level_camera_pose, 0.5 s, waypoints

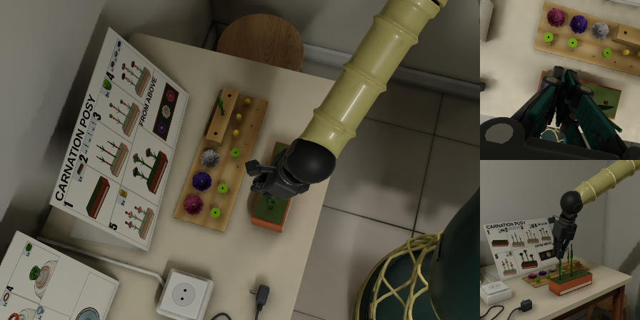R -1 1208 457, -35 93 13, 34 0 94, 2. Base. Camera 1382, -4 92 40, 100 4 0
R500802364465593513534500594002 B500500500

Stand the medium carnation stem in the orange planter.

R500805364465593512534500594000
